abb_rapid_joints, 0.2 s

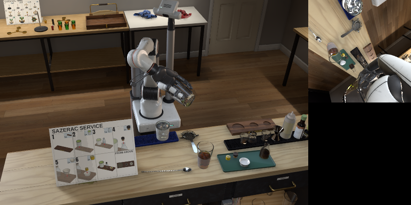R joints 19 2 76 14 117 122, 615 52 425, 78 58 -23, -56 48 -68, 64, tips 21 22 176, 31 106 178, 5 108 178, -17 98 173, -39 100 155. Torso joints 578. Base. Camera 1838 -347 1305, -80 17 -58, 20 98 0
MoveAbsJ [19.1,2.2,75.7,14.3,117.4,121.6], vmax, fine, tool0;
g_MoveTo 63.7;
Set_thumb [21.4,21.9,176.5];
Set_index [30.5,105.9,178.1];
Set_middle [5.4,107.8,178.3];
Set_ring [-17.4,98.3,172.8];
Set_little [-39.5,100.4,155.0];
Set_torso [578.3];
Set_base [0.0,0.0,0.0];

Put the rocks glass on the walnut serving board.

MoveAbsJ [16.1,0.5,77.3,7.2,121.9,113.2], vmax, fine, tool0;
g_MoveTo 48.7;
Set_thumb [23.5,66.9,165.5];
Set_index [29.3,79.8,172.0];
Set_middle [5.7,91.7,174.1];
Set_ring [-17.3,98.0,172.8];
Set_little [-39.4,100.4,155.0];
Set_base [0.2,-0.1,0.0];
